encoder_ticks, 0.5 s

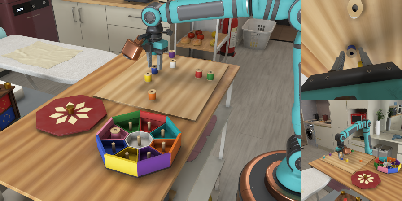R joints -1 7 93 0 80 -73, 731 12 44, 0 0 -100, -96 27 0, 43. Base. Camera 288 1107 579, 34 -79 -52, -93 -38 -2
2036,2130,3106,2047,2953,1217,43,0,0,2048

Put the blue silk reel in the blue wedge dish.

2036,2131,3107,2047,2952,1217,0,0,0,2048
